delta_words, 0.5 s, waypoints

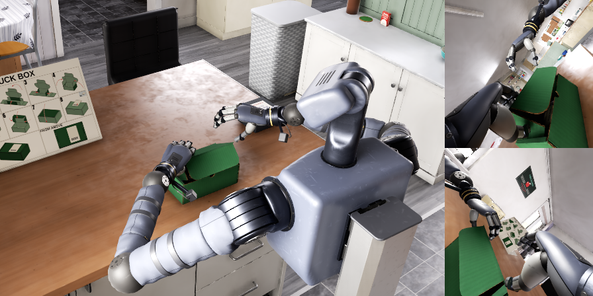R 73 990 1519, -61 77 20, -79 -62 -3, 72, tips 15 4 124, 21 90 125, 4 90 125, -13 91 122, -27 91 108. L -56 1060 1437, 6 68 73, -43 67 -60, 52, tips 15 -12 124, 21 -80 125, 4 -79 125, -12 -74 121, -28 -76 109. Base. Camera 2129, 3 57 82, 100 -6 0

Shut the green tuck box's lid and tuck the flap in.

R left 11 down 1 near 26 tipnear 14 cw 24 tipright 12 open 1t500499500i500500500m500500500r500500500l499500500 L right 0 close 3t501498500i500502500m500500500r500500500l500500500 B500500500
